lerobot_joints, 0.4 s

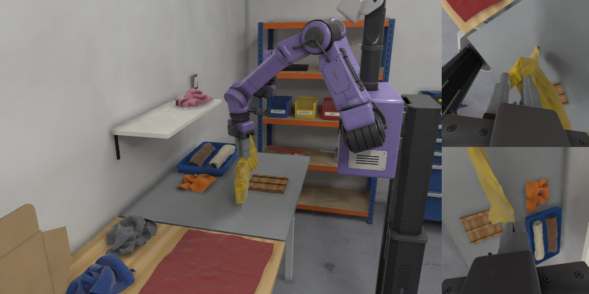R joints 159 25 47 116 -38 -71 -4, 460 -94 389, 40 -2 -92, 92 1 40, 1. L joints 159 -9 17 107 25 -62 80, 448 90 278, -7 -8 -99, 75 -66 0, 21. Torso joints 805. Base. Camera 148 1323 732, 28 -90 -32, -96 -29 -3
{"right_j1.pos": 159.3, "right_j2.pos": 25.2, "right_j3.pos": 47.5, "right_j4.pos": 116.5, "right_j5.pos": -37.6, "right_j6.pos": -70.9, "right_j7.pos": -4.5, "right_grip.pos": 1, "left_j1.pos": 158.7, "left_j2.pos": -8.7, "left_j3.pos": 17.4, "left_j4.pos": 106.7, "left_j5.pos": 25.4, "left_j6.pos": -62.0, "left_j7.pos": 79.7, "left_grip.pos": 22, "t1.pos": 805.2, "forward.pos": 0.0, "left.pos": 0.0, "turn_left.pos": 0.0}

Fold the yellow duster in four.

{"right_j1.pos": 158.3, "right_j2.pos": 22.7, "right_j3.pos": 50.1, "right_j4.pos": 114.0, "right_j5.pos": -37.4, "right_j6.pos": -76.0, "right_j7.pos": -1.7, "right_grip.pos": 3, "left_j1.pos": 157.0, "left_j2.pos": -7.9, "left_j3.pos": 19.1, "left_j4.pos": 106.1, "left_j5.pos": 22.0, "left_j6.pos": -61.0, "left_j7.pos": 78.2, "left_grip.pos": 43, "t1.pos": 805.5, "forward.pos": -0.1, "left.pos": 0.0, "turn_left.pos": 0.0}
